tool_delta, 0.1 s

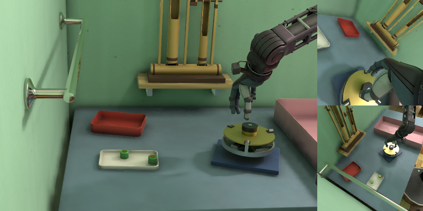R 227 439 1117, 3 99 -13, -28 13 95, 47, tips 13 10 105, 20 69 106, 5 69 105, -8 34 56, -18 33 50. Base. Camera 1373, 1 36 93, 100 -4 0

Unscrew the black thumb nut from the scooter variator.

R488500503501502517485t501514498i500492499m500493498r500500499l500500499 B500500500
